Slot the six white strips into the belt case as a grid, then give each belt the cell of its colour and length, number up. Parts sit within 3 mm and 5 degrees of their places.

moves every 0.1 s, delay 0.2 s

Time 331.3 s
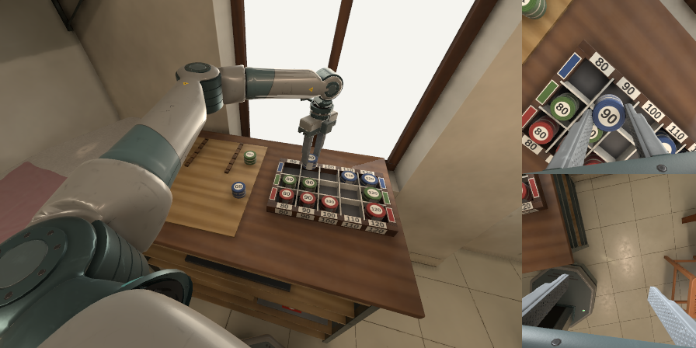C543 R630579264500600500582500442128e637492181 L548623393500600500580500560051e466549372 E535543

L499534499
L499528500
L499519500
hold
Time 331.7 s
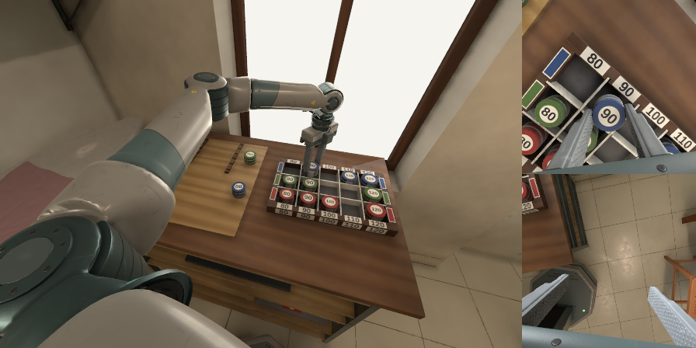C543 R630578264500600500582500442128e637492181 L549634393500600500581500559051e467555372 E535543

hold
hold
hold
hold
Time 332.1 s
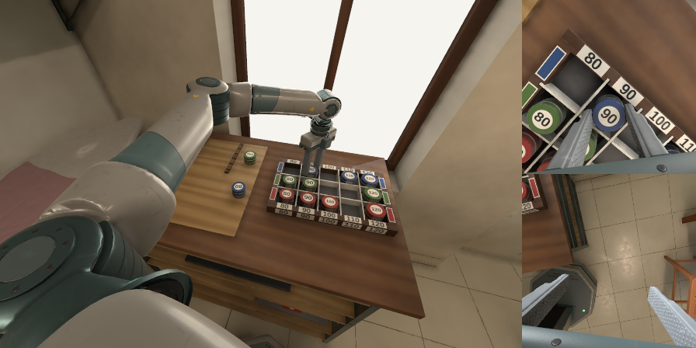C543 R630579264500600500582500442128e637492181 L549636393500600500581500559051e468557372 E535543

hold
L498499500
hold
hold
L498499499
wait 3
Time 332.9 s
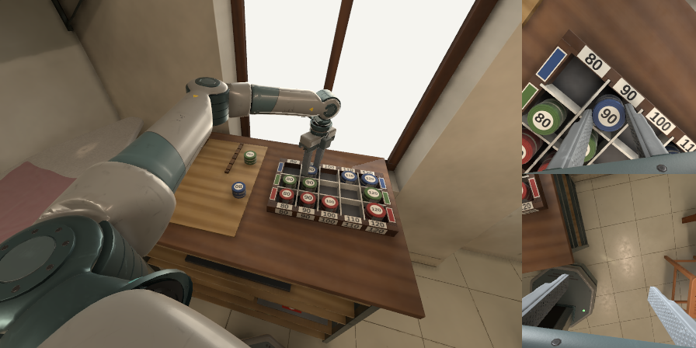C543 R630579264500600500582500442128e637492181 L549636393500600500581500559051e467557372 E535543

L499499500500500500510
L499499500500500500509
hold
hold
L499493499
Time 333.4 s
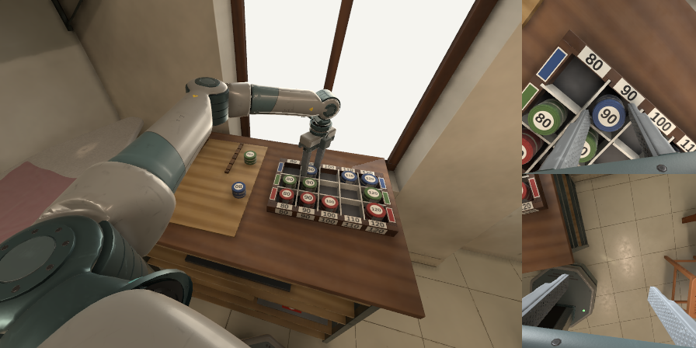C543 R630578264500600500582500442128e637492181 L549636394500600500581500559060e467557372 E535543

L499481499
L492473498
L478474495500500500503e479485502
Re502502503 L460482491500500500505e461488502
L445490488e447492502
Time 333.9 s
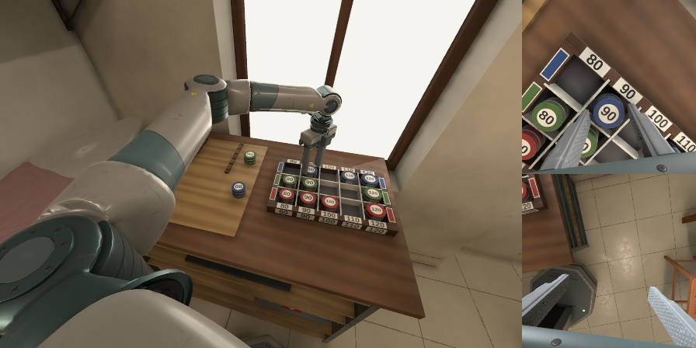C543 R630579264500600500582500442128e637492181 L548631393500600500581500559061e465553372 E535543

L435497486500500500503e435497499
L430498485e432499496
L429499485e430499492
L428499485
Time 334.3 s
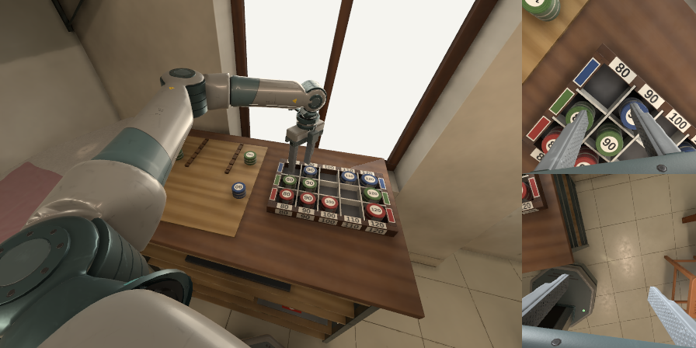C543 R630579264500600500582500442128e638493181 L532628390500600501581499559068e445551372 E535543

L428499485
L429499485
L429499484
L429500484
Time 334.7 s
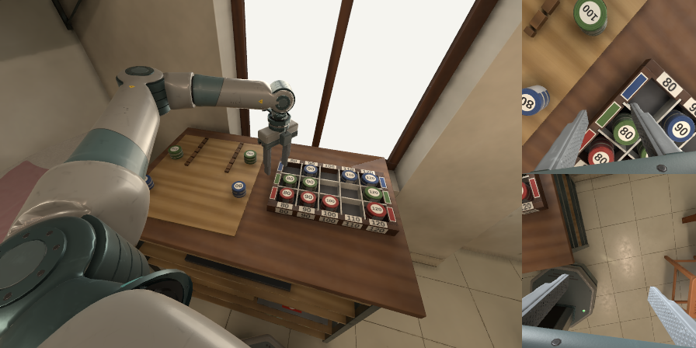C543 R630577264500600500582500442128e638493181 L509627386500600501581499559068e423550368 E535543

L429499484
L429499484e437502467
L429499485
L429499485
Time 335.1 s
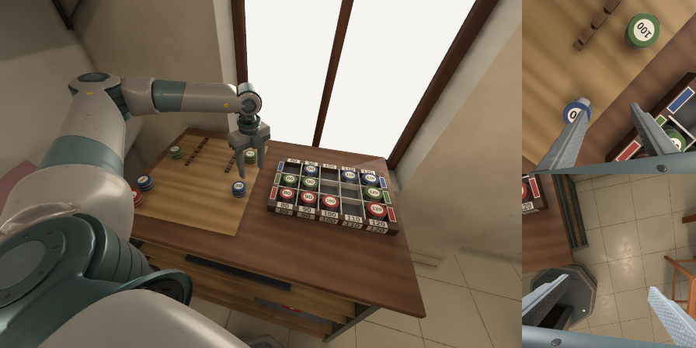C543 R630577264500600500582500442128e638493181 L487627381500600501581499559068e402552359 E535543

L429500485
L429499484
L429499484
L429499484
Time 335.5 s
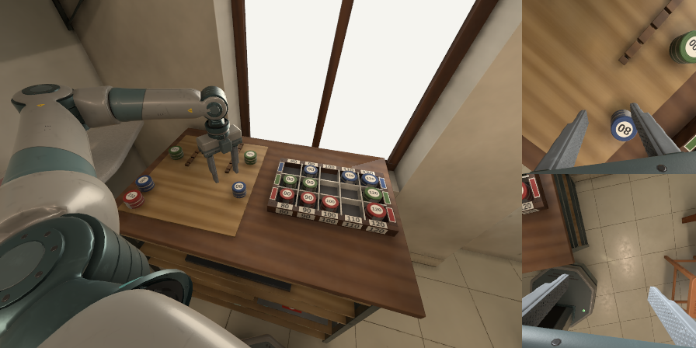C543 R630578265500600500582500442128e638493182 L465628377500600501581499559068e382554345 E535543

L429499484
L430499484
L430499484
L430499485e466509441
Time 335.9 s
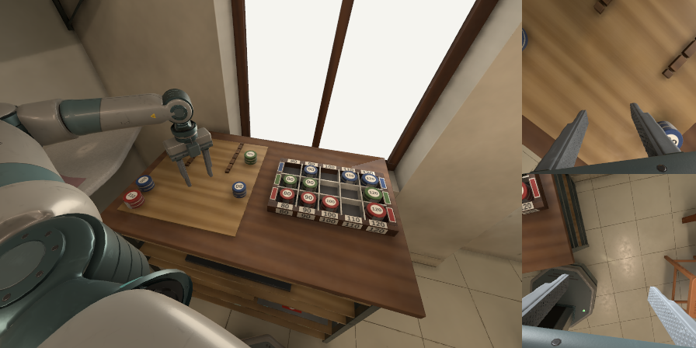C543 R630578265500600500582500442128e638493182 L442628372500600501581499559068e366556327 E535543

L429499485
L429499485
L430500484
L430499484e481508444
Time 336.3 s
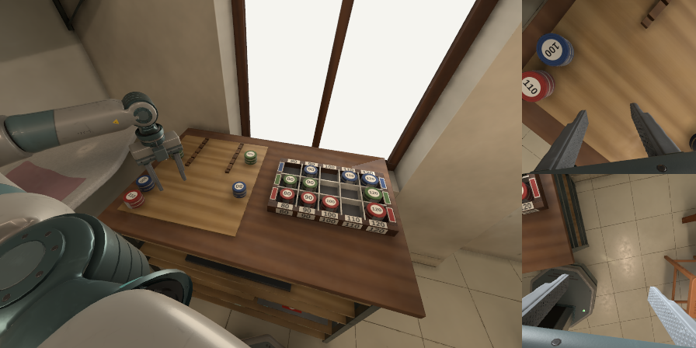C543 R630578265500600500582500442128e638493182 L420628368500600501581500559068e356559308 E535543

L435500485
L444501487
L459502490
hold
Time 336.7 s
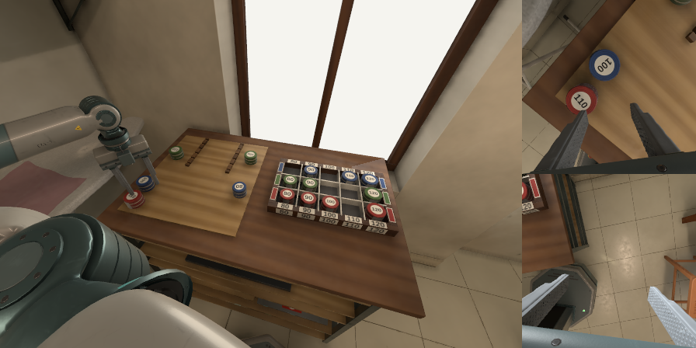C543 R630579265500600500582500442128e639493182 L398628364500600501581499559068e350562291 E535543

L490500497
hold
hold
hold
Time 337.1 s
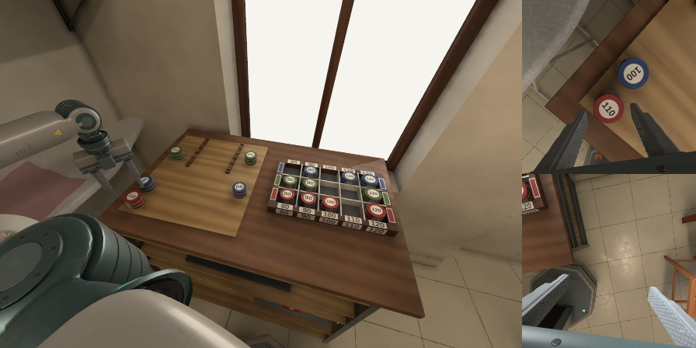C543 R631579265500600500582500442128e639493182 L390629362500600500581500559068e349562288 E535543

hold
hold
hold
L501499498
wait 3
L501507499
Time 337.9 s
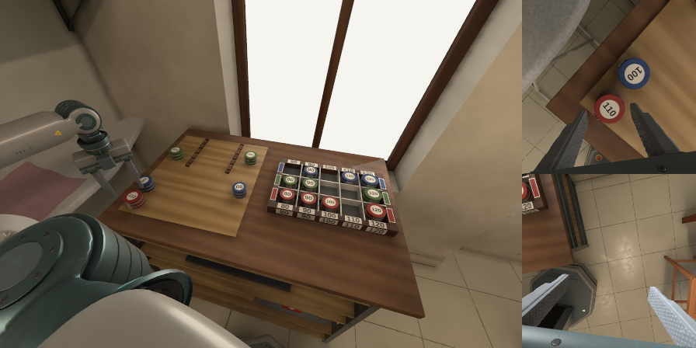C543 R630579265500600500582500442128e639493182 L390629362500600500581500559068e349562287 E535543

L501514499
L501520499
L500520500e501504503
L500516499
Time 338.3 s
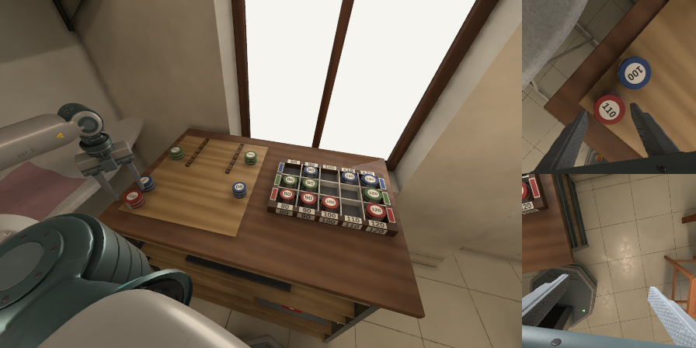C543 R630579265500600500582500442128e639493182 L391633362500600500581500559068e349562288 E535543

L500510499
L500505499
hold
hold
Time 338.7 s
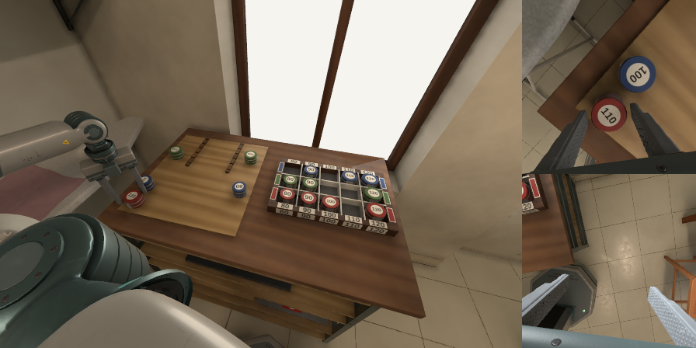C543 R630578265500600500582500442128e639493182 L391637362500600500581500559068e350562288 E535543

hold
L500499499500500499479
hold
hold
hold
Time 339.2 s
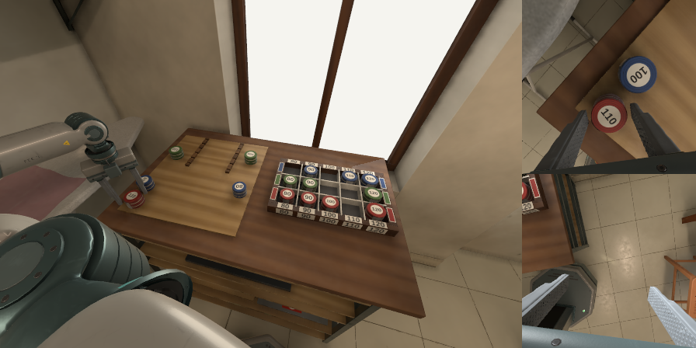C543 R630578265500600500582500442128e639493182 L390637362500600500581500559055e349562288 E535543

L501497499
L501491499
L501482499500500500490
L500471499
L500464498e500499500
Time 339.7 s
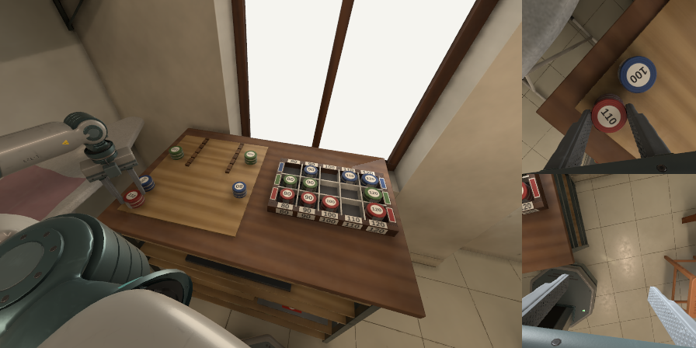C543 R630578265500600500582500442128e639493182 L391636362500600500581500559055e350562288 E535543

L500471499
L500482498
hold
hold
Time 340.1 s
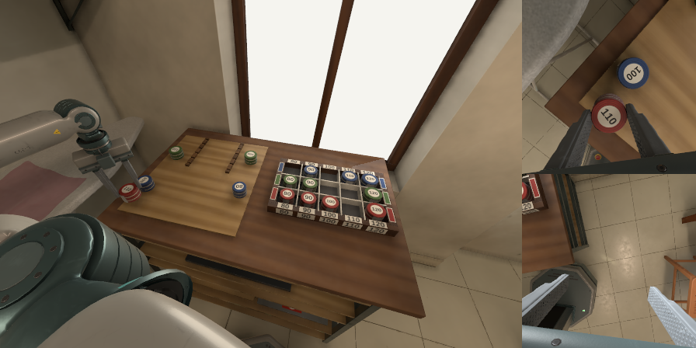C543 R630578265500600500582500442128e639493182 L391627362501600500581499559055e349562288 E535543

L500498499
hold
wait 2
L515492498500499500500
L531485497
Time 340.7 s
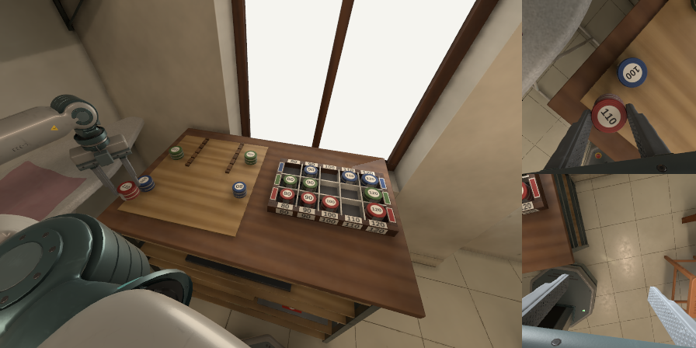C543 R630578265500600500582500442128e639493182 L391626362500600500581500559055e349562288 E535543

L550482496500499501500
L562484495500498500500e510497537
L570489494500498500500e513498544
L572494494
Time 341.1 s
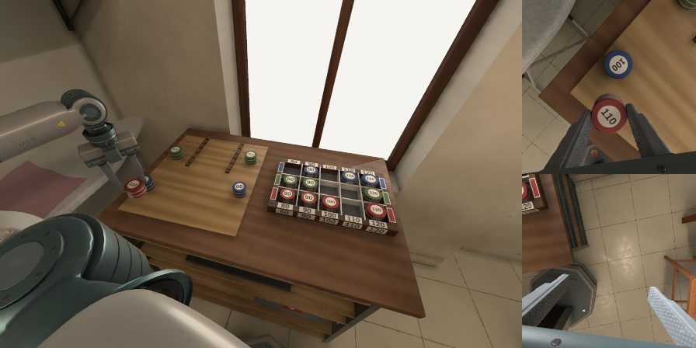C543 R630578265500600500582500442128e639493182 L406621361499600500580500560055e351560295 E535543

L573497494500498499500
L573498494
L574498494500498499500
L573498494500498500500
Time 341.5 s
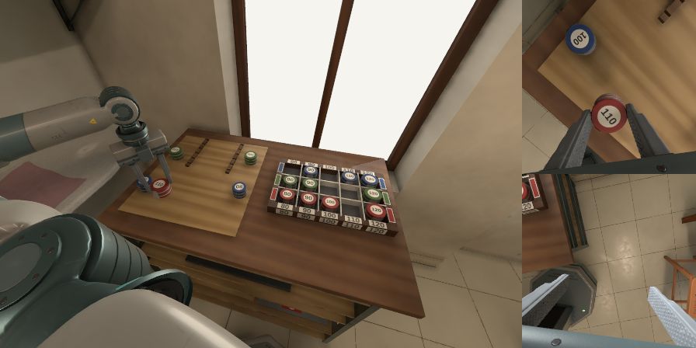C543 R630579265500600500582500442128e639493182 L426621360500600501579500562055e357559311 E535543

L573499494500498500500
L573499494500498499500
L573499493500498499500
L573499493500498499500
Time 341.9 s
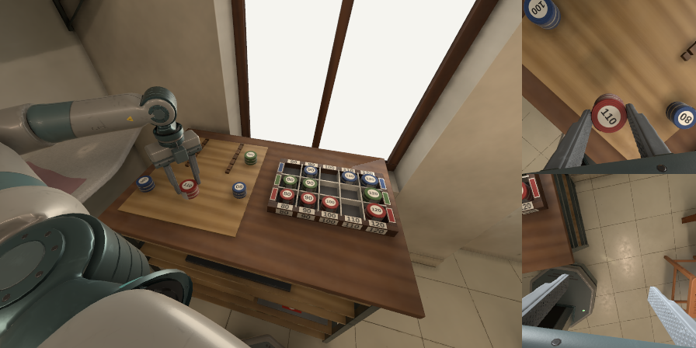C543 R630579265500600500582500442128e638493182 L449621358499600501577500564055e369555331 E535543

L574499494
Re499500501 L574499494500498499500e567491556
L574499494
L573498494500498500500
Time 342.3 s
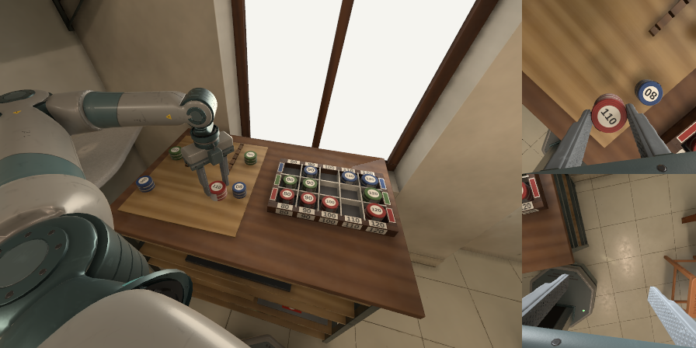C543 R630579265500600500582500442128e638493182 L472621357500600500576500565055e388553350 E535543

L572498494500498500500
L573498494
L573499494500498499500e578494530
L573499494500498499500
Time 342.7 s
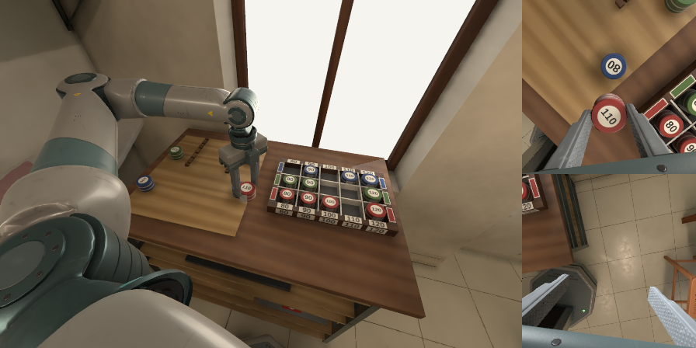C543 R630578265500600500582500442128e638493182 L495620355499600500574501567055e411551364 E535543

L573499495500498499500
L572498495500498499500
L573499495501498499500
L573499494501498499500
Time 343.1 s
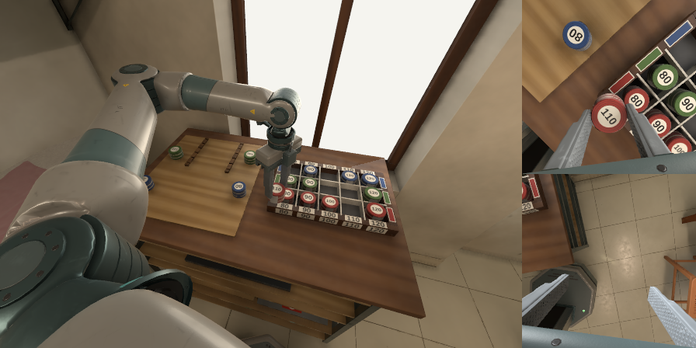C543 R630578265500600500582500442128e638492182 L518620354499600500573501568055e436549371 E535543

L573499494501498499500e575497502
L572498494
L572498495500498499500
L572498495500498499500
